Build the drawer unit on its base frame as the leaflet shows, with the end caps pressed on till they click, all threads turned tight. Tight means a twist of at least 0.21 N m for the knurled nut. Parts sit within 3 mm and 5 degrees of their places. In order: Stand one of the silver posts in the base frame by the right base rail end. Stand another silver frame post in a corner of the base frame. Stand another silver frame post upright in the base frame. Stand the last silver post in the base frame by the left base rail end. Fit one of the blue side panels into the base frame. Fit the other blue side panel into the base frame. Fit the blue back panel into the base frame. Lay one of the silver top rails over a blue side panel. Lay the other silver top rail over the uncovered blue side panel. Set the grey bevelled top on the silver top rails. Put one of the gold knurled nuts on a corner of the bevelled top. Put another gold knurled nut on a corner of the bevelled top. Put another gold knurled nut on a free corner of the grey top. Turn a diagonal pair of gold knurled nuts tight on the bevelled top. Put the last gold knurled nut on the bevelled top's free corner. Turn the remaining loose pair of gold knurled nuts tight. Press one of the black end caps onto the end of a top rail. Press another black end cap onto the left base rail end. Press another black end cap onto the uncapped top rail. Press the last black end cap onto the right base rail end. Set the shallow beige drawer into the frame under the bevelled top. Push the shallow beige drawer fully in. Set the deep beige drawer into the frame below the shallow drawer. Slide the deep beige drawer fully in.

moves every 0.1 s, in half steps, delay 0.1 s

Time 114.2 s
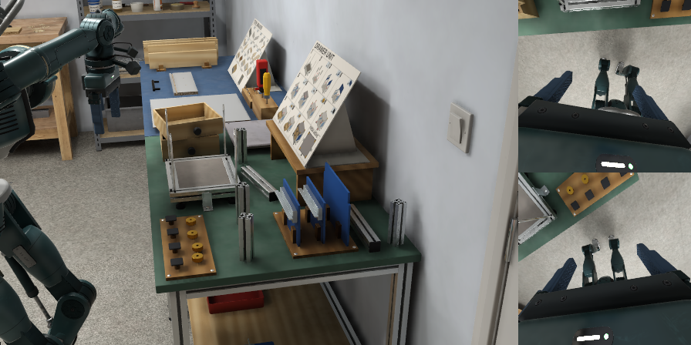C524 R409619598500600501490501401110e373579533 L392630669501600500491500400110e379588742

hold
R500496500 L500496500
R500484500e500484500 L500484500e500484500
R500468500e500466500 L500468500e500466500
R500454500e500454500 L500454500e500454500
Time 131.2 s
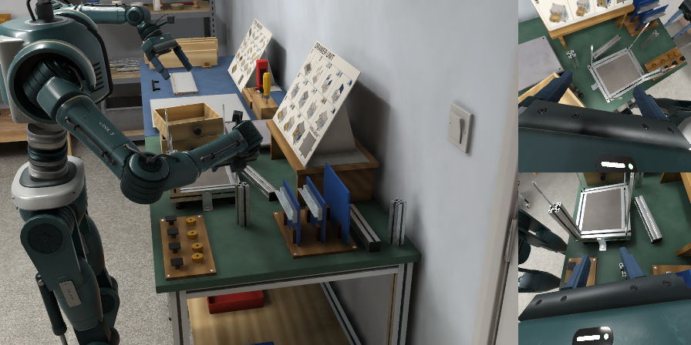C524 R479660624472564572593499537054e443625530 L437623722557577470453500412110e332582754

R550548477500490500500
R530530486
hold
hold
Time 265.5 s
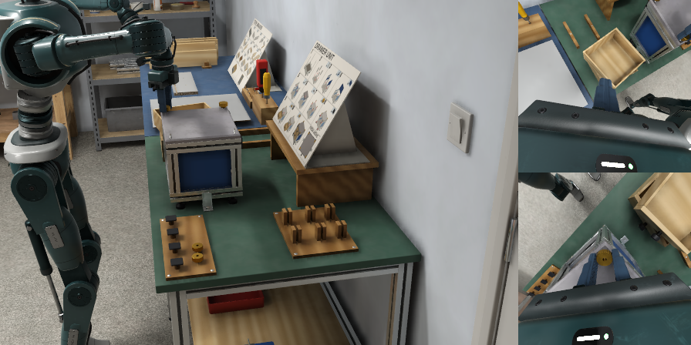C524 R426646708500600502538498593027e430577633 L405625796556577469451501413000e301582829

R500500500500542500500
R500500500500542500500
R500500500500546500500e499492502
R500500500500574500500
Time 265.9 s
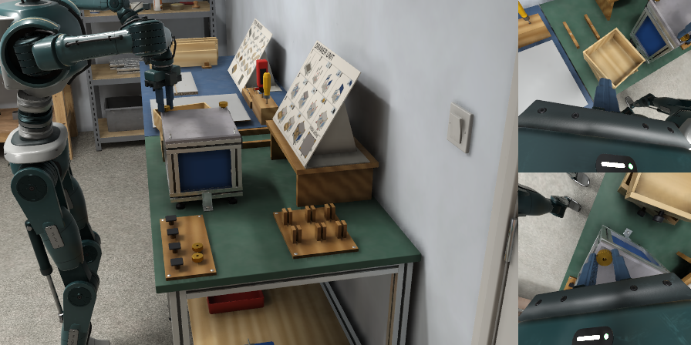C524 R426646708500600502565498576027e430577633 L405625796556577469451501413000e301582829

R500500500500604500500
R500500500500620500500e498490506
R500502500500624500500
R500502500500626500500
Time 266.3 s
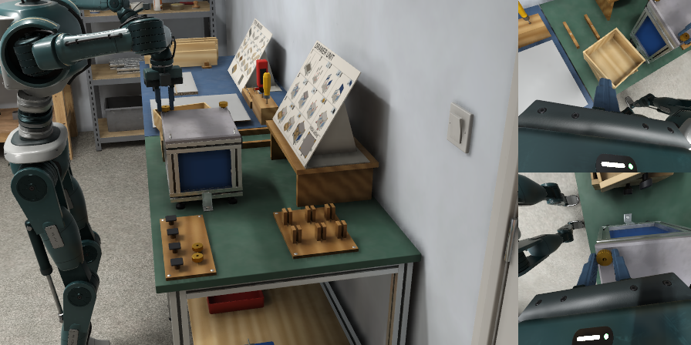C524 R426646708500600502598499521027e430575634 L405625796556577469451501413000e301582829

R500502500500624500500e498488506
R500502500500624500500
R500502500500624500500
R500502500500626500500e498488503
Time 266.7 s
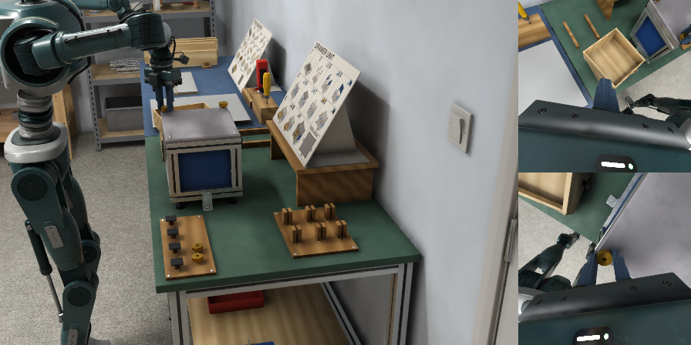C524 R426646708501600502578501437027e430572634 L405625796556577469451501413000e301582829

R500502500500626500500
R500502500500624500500
R500502500500626500500e497486505
R500502500500626500500
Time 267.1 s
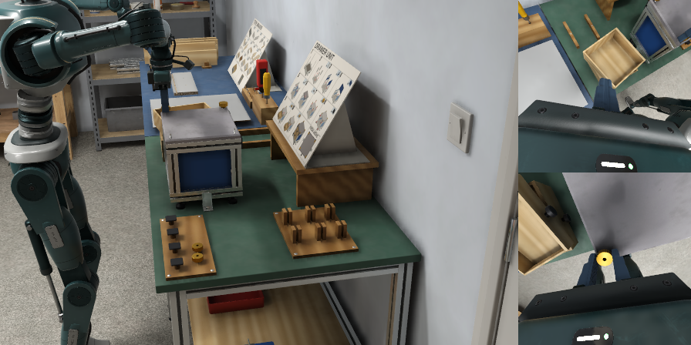C524 R426647708501600502500502400027e430571635 L405625796556577469451501413000e301582829

R500502500500626500500
R500502500500624500500e497484505
R500502500500616500500
R500502500500576500500
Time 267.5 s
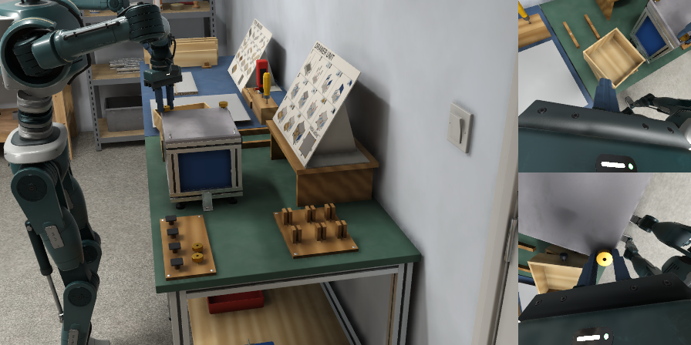C524 R426647708500600502422501438027e429567636 L405625796556577469451501413000e301582829

R500502500500530500500
hold
hold
R500502500500500500517
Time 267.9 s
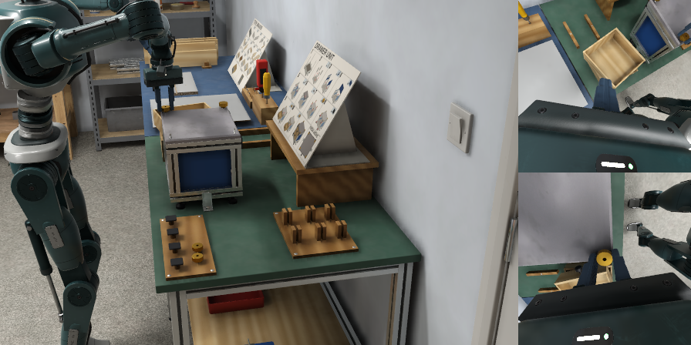C524 R426647708500600501406501467027e429566637 L405625796556577469451501413000e301582829

hold
hold
hold
R500496500
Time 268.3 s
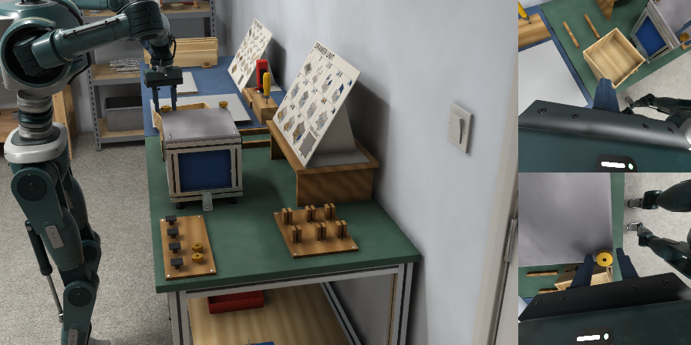C524 R426647708500600501405500468044e429566637 L405625796556577469451501413000e301582829

R499476497
R503458488
R514462452
R525480412500502500500
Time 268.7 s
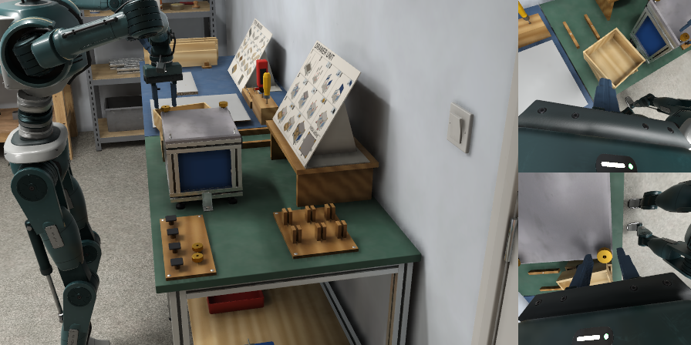C524 R426642707500600501406501467044e428564635 L405625796556577469451501413000e301582829

R534492382500504500500e465502386
R536498371500504500500e454508381
R536498371500504500500e445518380
R535500373498504499500e441526392
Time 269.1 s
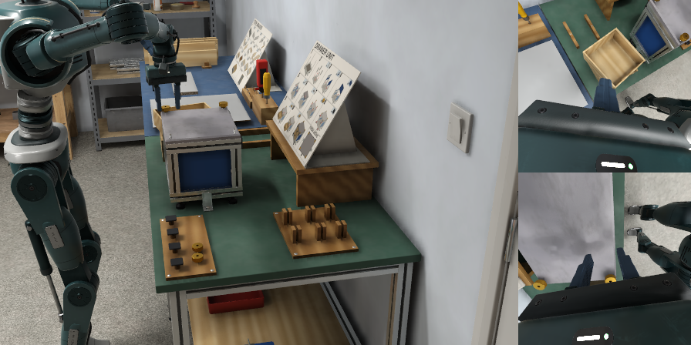C524 R432640685501600502405501469044e421564613 L405625796556577469451501413000e301582829

R537500370498504499500e432526398
R537504370497504501500e431528411
R537516374500504500500e432536424
R535534378500504500500
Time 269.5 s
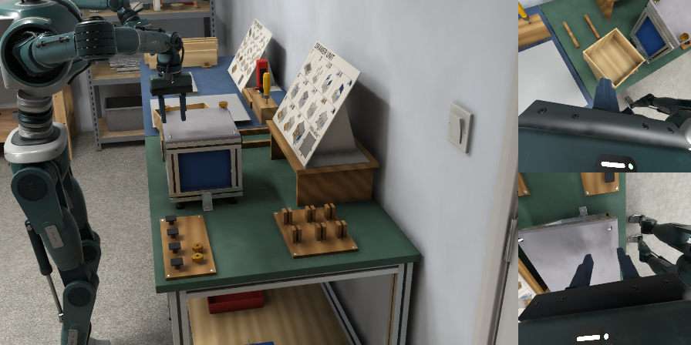C524 R440640658502600502404502472044e407570591 L405625796556577469451501413000e301582829

R533556388498504499500
R531572394497504501500e460552466
R531580399498504499500e468544475
R530582396498504499500e472534480
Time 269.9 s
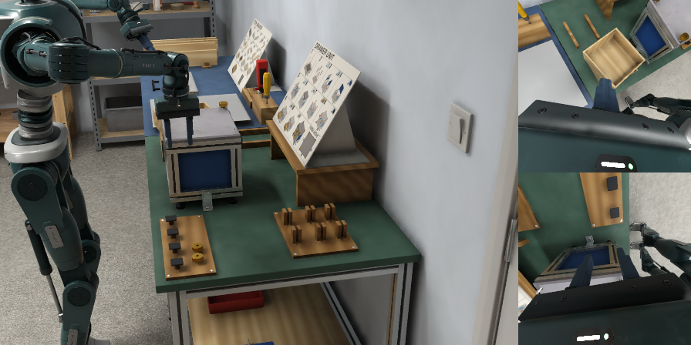C524 R447650634501600501403502475044e395580580 L405625796556577469451501413000e301582829

R529582398498504499500e479530484
R529582398500504500500
R531582399500504500500
R530580400501504498500
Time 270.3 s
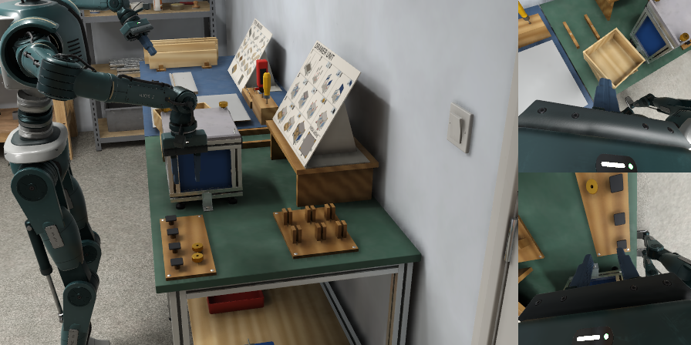C524 R453667612501600501403502478044e391587577 L405625796556577469451501413000e301582829

R526576406499504497500
R526568414498504499500
R522552436
R515534457
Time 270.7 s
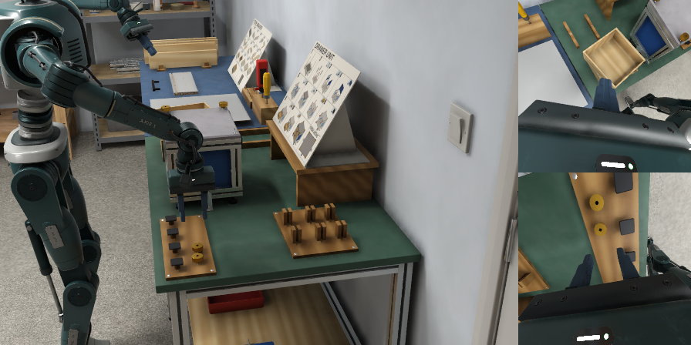C524 R459683592502600501402502481044e394591579 L405625796556577469451501413000e301582829

R507516478
hold
hold
hold
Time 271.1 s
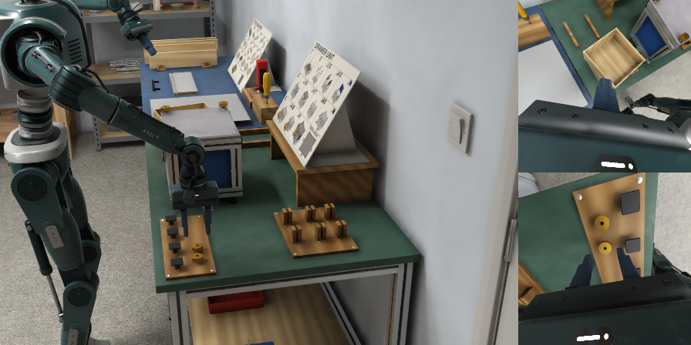C524 R460688586502600500402502481044e396593580 L405625796556577469451501413000e301582829

R499514502
R499528502500502500500
R499540502
R500544500
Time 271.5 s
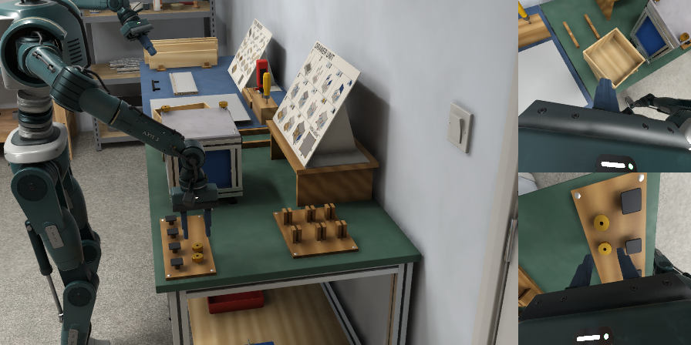C524 R460691586502600500402502481044e397594581 L405625796556577469451501413000e301582829

R500538500
R500528500
R500516500
hold
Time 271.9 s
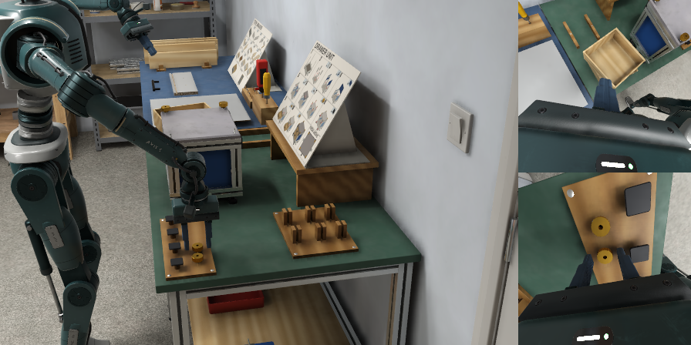C524 R460699587502600500402502482044e400597583 L405625796556577469451501413000e301582829

R500500500
hold
R500500500500500500460
R500500500500500500460
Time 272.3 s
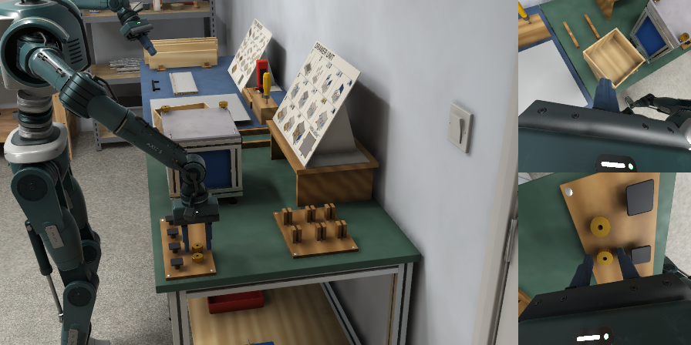C524 R460699587502600500402502482044e400598584 L405625796556577469451501413000e301582829

R500500500500500500461
hold
hold
hold
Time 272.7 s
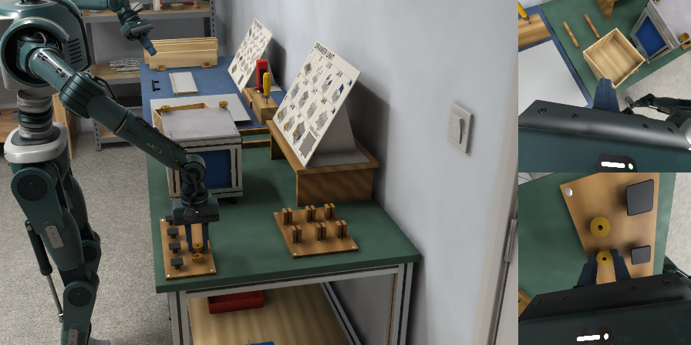C524 R460699587502600500402502482027e400598584 L405625796556577469451501413000e301582829

R500496500
R499476502500494500500
R500456504500486500500
R496448514500464500500
R492450521500442500500
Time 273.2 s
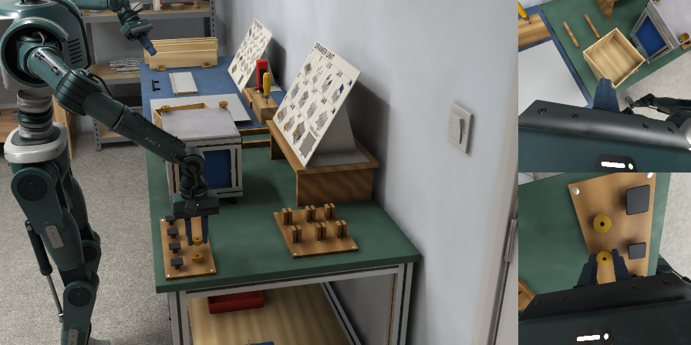C524 R460694587502600500403502475027e398596582 L405625796556577469451501413000e301582829

R490448527500426500500
R490446531500416500500
R489446533500412500500
R488446530499412502500
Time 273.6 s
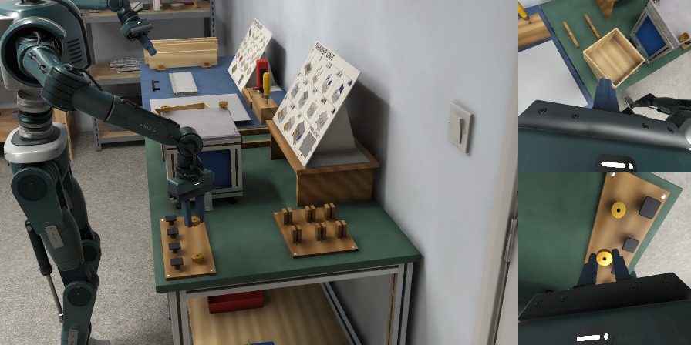C524 R458683593503600500431502428027e393592578 L405625796556577469451501413000e301582829

R490446531499412502500
R490448531499414502500e485486490
R489446533500412500500e486486491
R488446530500412500500e488490493
